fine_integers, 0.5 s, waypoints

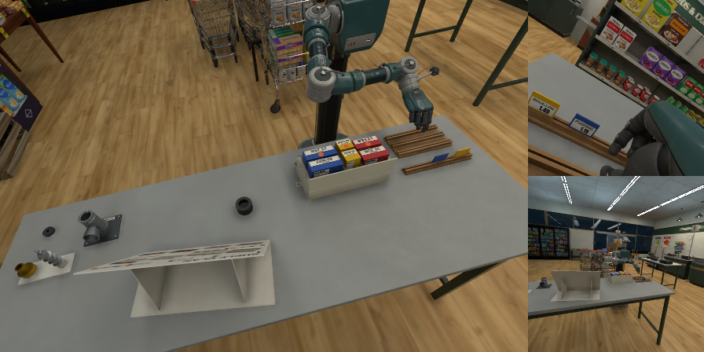R 558 73 920, 38 5 -92, 92 -10 38, 5, tips 15 32 125, 16 61 125, 7 43 74, -10 41 65, -21 39 60. Base. Camera 1160 -576 1603, -63 5 -78, 21 97 -11
55755,7342,91976,21271,19354,4681,513,1517,3209,12460,1577,6099,12515,668,4346,7421,-983,4079,6549,-2097,3877,5953,0,0,0

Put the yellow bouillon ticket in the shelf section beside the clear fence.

65960,18845,90620,21721,20181,6886,513,1530,3217,12461,1515,6012,12500,665,4367,7463,-985,3985,6580,-2066,3881,5957,17,-17,0
